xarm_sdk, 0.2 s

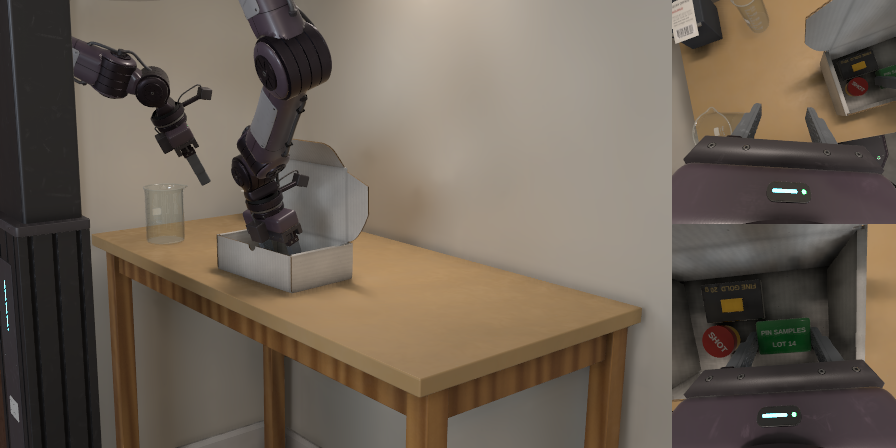R 344 -7 27, 34 4 -94, 11 -99 0, 74. L 302 256 178, 50 5 -87, -26 -94 -20, 64. Base. Camera -511 -1349 450, 57 79 -21, 81 -59 0
right.set_servo_cartesian([344.3, -7.5, 26.9, 179.9, -20.1, 6.2])
right.set_gripper_position(570)
left.set_servo_cartesian([301.7, 255.5, 178.4, -166.7, -27.2, -21.8])
left.set_gripper_position(491)
base.move(0.0, 0.0, 0.0)

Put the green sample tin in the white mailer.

right.set_servo_cartesian([344.0, -8.3, 21.4, 179.9, -20.1, 6.3])
right.set_gripper_position(655)
left.set_servo_cartesian([301.5, 255.4, 178.4, -166.7, -27.2, -21.8])
